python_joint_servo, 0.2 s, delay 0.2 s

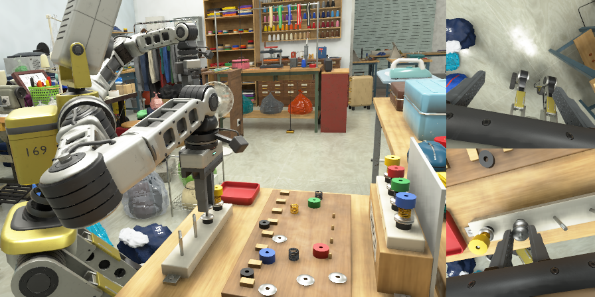R joints 111 99 -94 139 -79 104 -99, 248 -353 66, 0 0 -100, -65 -76 0, 25. L joints 135 43 -110 99 123 -98 52, 404 199 212, 0 0 -100, 0 -100 0, 110. Torso joints 280. Base. Camera 32 -1014 377, 35 89 -27, 92 -38 -6
right.servo_j([1.937, 1.737, -1.635, 2.418, -1.384, 1.812, -1.729])
right.gripper.move(0.025)
left.servo_j([2.359, 0.758, -1.920, 1.730, 2.152, -1.703, 0.911])
left.gripper.move(0.110)
torso.move(0.280)
base.move(0.000, 0.000, 0.000)

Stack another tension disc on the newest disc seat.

right.servo_j([1.915, 1.746, -1.653, 2.425, -1.413, 1.784, -1.736])
right.gripper.move(0.000)
